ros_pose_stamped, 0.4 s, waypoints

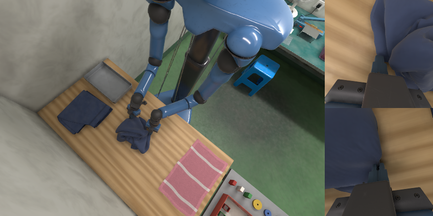R 477 -100 28, 34 -2 -94, -7 -100 0, 5. L 470 90 22, 33 9 -94, 28 -96 0, 0. Base. Camera 661 252 1178, -32 -18 -93, -66 75 8
right_pose: {position: {x: 0.4769, y: -0.1001, z: 0.0282}, orientation: {x: 0.984, y: -0.035, z: 0.172, w: 0.004}}
right_gripper: {position: 0.0048}
left_pose: {position: {x: 0.4696, y: 0.0905, z: 0.0217}, orientation: {x: -0.975, y: -0.138, z: -0.171, w: 0.023}}
left_gripper: {position: 0.0000}
base: {forward: 0.0000, left: 0.0000, turn_left: 0.000}

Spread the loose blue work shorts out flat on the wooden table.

right_pose: {position: {x: 0.4782, y: -0.1061, z: 0.0763}, orientation: {x: 0.984, y: -0.031, z: 0.173, w: 0.005}}
right_gripper: {position: 0.0000}
left_pose: {position: {x: 0.4575, y: 0.0945, z: 0.0456}, orientation: {x: -0.975, y: -0.137, z: -0.173, w: 0.023}}
left_gripper: {position: 0.0200}
base: {forward: -0.0003, left: 0.0005, turn_left: -0.001}
